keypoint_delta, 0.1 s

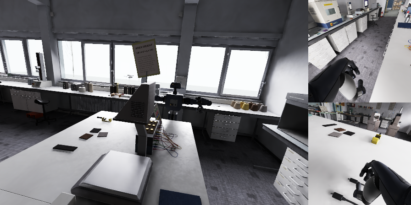R -202 735 1685, 2 88 -47, -100 0 -4, 9, tips 18 29 106, 18 64 108, 6 43 74, -10 40 66, -21 39 60. L 648 538 1683, -43 88 -22, -61 -10 78, 7, tips 18 -31 106, 18 -63 108, 7 -44 74, -10 -40 66, -22 -39 59. Base. Camera 761, 2 25 97, 100 -7 0

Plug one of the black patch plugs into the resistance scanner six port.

R496521490506500501497500500t500499500i500501500m500500501r500500500l500500500 L499500499501501500501501500t499500500i500500500m500501500r500500500l500500500 B500500500
